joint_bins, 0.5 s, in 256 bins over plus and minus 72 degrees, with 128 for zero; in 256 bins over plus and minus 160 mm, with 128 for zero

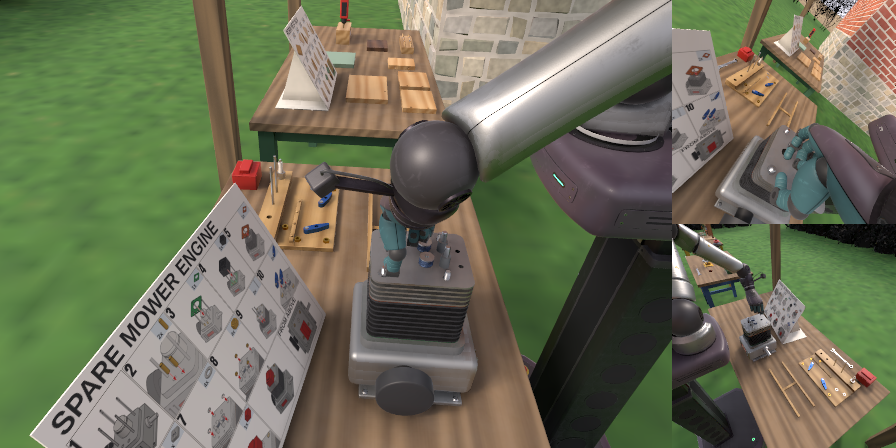R joints -81 55 -51 101 12 64 120, 394 196 237, 0 0 -100, -2 -100 0, 10, tips 18 29 107, 18 65 108, 6 43 74, -10 41 65, -22 39 59. Torso joints 784. Base. Camera 452 657 628, 3 -81 -59, -100 -6 3

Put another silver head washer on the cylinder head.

133 124 124 134 125 124 122 27 128 128 128 128 128 128 128 128 128 128 128 129 128 128 128 128 128 128 128
